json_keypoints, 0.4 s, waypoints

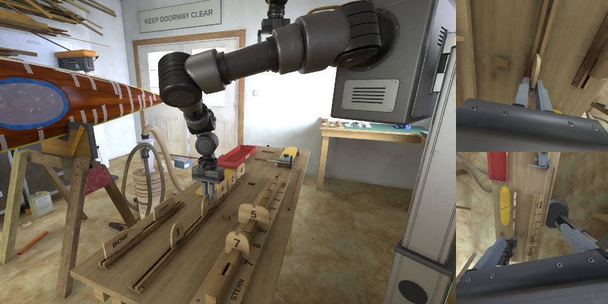R 500 1 601, 0 0 -100, -65 -76 0, 110. L 454 372 62, 0 0 -100, 87 48 0, 13. Base. Camera -179 776 455, 76 -59 -28, -62 -79 0
{"right": {"points": [500.3, 0.7, 720.8, 542.2, 49.9, 600.6, 457.6, -48.8, 600.9]}, "left": {"points": [453.9, 371.6, 181.8, 468.6, 379.9, 61.8, 439.3, 363.7, 61.8]}, "base": [0.0, 0.0, 0.000]}

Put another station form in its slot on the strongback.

{"right": {"points": [500.2, 0.8, 720.7, 542.2, 50.0, 600.5, 457.5, -48.7, 600.9]}, "left": {"points": [454.0, 371.8, 187.5, 462.9, 376.8, 67.6, 445.4, 367.1, 67.5]}}
